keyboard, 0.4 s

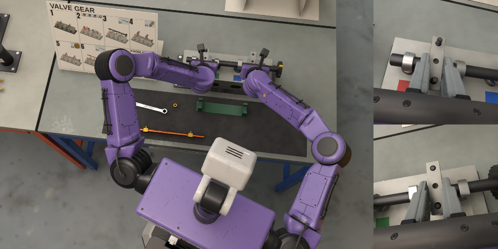R 254 1290 665, 8 68 73, 99 1 -12, 22. L 74 1301 686, 10 68 73, 99 -1 -13, 22. Base. Camera 1448, 0 95 31, 100 0 0

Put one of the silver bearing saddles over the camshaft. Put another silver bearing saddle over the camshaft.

R> f10 x22 L> x22
